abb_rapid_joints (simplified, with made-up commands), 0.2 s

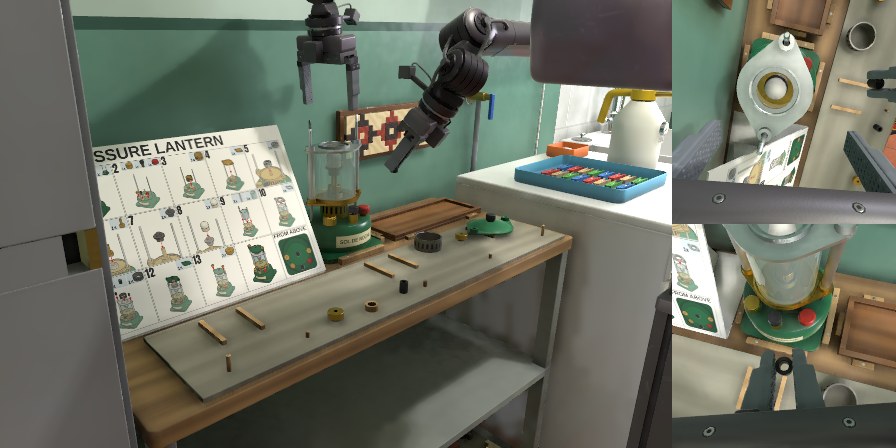R joints 59 30 -81 115 -68 -58 -43, 453 -4 202, 55 19 -81, 32 -95 0, 14. L joints 108 17 -112 77 -70 22 -112, 569 59 313, 3 -11 -99, -99 -12 -2, 108. Torso joints 835. Base. Camera -243 740 433, 72 -61 -33, -65 -76 0
T_ROB_R: MoveAbsJ [59.0,30.0,-81.2,115.2,-68.4,-57.7,-43.2], v10, fine, tool0;
T_ROB_R: g_MoveTo 14.0;
T_ROB_L: MoveAbsJ [108.5,17.3,-112.3,77.2,-70.3,22.3,-111.6], v10, fine, tool0;
T_ROB_L: g_MoveTo 108.0;
Set_torso [835.4];
Set_base [0.0,0.0,0.0];

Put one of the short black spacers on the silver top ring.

T_ROB_R: MoveAbsJ [64.5,33.3,-76.1,113.2,-69.6,-47.1,-49.8], v400, fine, tool0;
T_ROB_R: g_MoveTo 10.8;
T_ROB_L: MoveAbsJ [106.1,32.9,-109.5,94.2,-67.2,11.5,-97.3], v400, fine, tool0;
Set_base [-0.1,0.0,0.0];
